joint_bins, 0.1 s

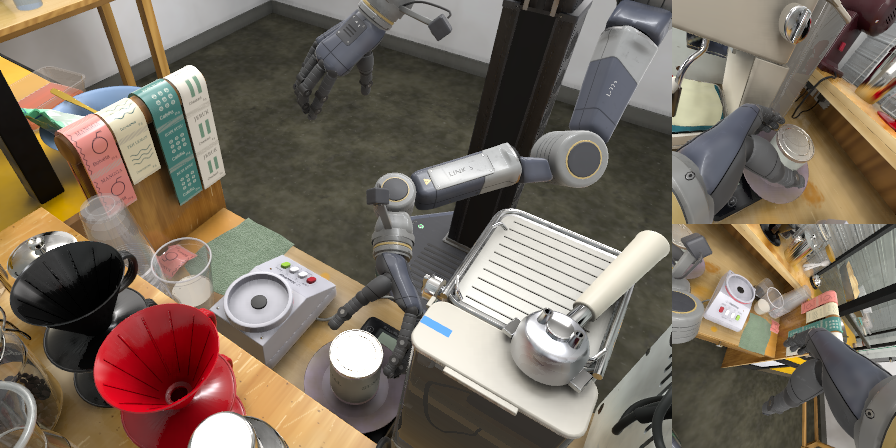R joints 31 107 -87 106 72 -103 87, 466 -152 283, -11 -23 -97, 94 -34 -3, 96, tips 15 -9 124, 21 102 125, 4 102 125, -13 102 121, -28 102 103. L joints -7 49 -50 43 -36 -68 165, 734 81 108, 89 -14 -44, -16 -99 -1, 89, tips 15 5 124, 21 -99 125, 4 -98 126, -13 -99 122, -28 -99 105. Torso joints 541. Camera 1044 254 706, -57 -41 -71, -58 81 0

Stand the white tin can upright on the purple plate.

128 128 128 128 128 128 128 255 128 128 128 128 128 128 128 128 128 128 128 128 128 128 128 131 123 128 148 127 116 119 239 128 128 128 128 128 128 128 128 128 128 128 128 128 128 128 128
